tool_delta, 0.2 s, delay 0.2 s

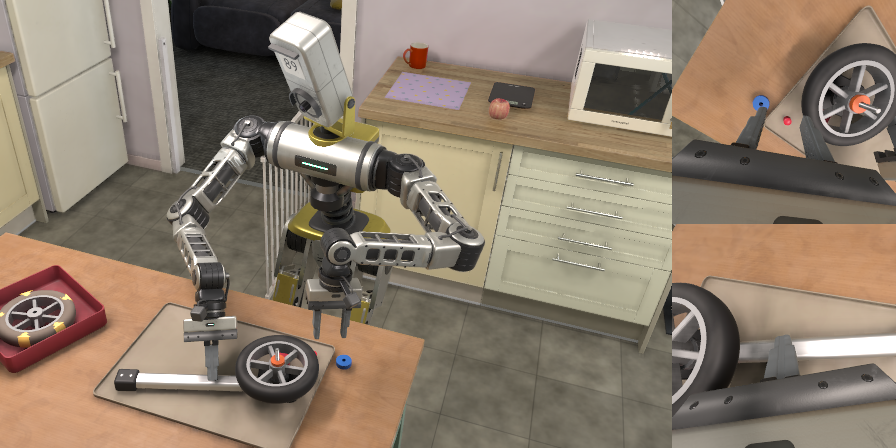R -225 1072 984, 8 76 -64, -99 0 -13, 0. L 23 994 1043, -4 99 -14, -98 -7 -17, 48. Base. Camera 1118, 2 56 83, 100 -4 0

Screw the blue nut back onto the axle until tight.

R493500507500497500500 L490478520509487474500 B500500500
